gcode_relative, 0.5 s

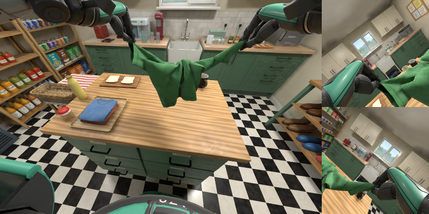R 505 -186 1318, 52 15 -84, 81 23 54, 0, tips 15 44 124, 22 49 125, 7 47 126, -12 47 122, -28 48 110. L 505 180 1324, 53 -14 -83, -81 22 -55, 0, tips 14 -43 123, 22 -49 125, 4 -47 125, -12 -47 122, -27 -49 110. Base. Head 9 43. Camera 95 12 1418, 70 11 -70, 15 -99 0

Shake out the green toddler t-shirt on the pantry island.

T1 G91 G1 X0.6 Y-6.0 Z14.7 A0.1 B-1.3 C0.0 S0.0
T2 G91 G1 X-0.3 Y6.7 Z13.9 A-0.1 B-1.0 C-0.1 S0.0
